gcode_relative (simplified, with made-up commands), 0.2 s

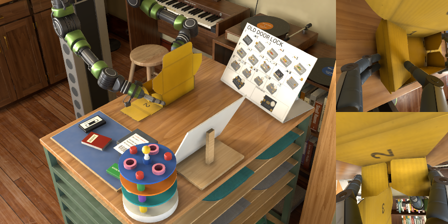R 534 -79 34, 13 81 -58, -99 16 0, 126, tips 0 -74 144, 12 74 146, -12 77 143. L 509 112 59, 39 -44 -81, -17 -90 40, 50, tips 0 35 146, 12 -32 147, -12 -33 147. Base. Camera 1784 -1126 1160, -59 54 -60, 69 72 -4

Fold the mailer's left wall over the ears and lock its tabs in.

T1 G91 G1 X0.0 Y0.0 Z0.0 A0.0 B0.0 C0.0 S117.0
T2 G91 G1 X0.0 Y0.0 Z0.0 A0.0 B0.0 C0.0 S48.9
T2 M100 (thumb) 0.0 -1.7 1.0
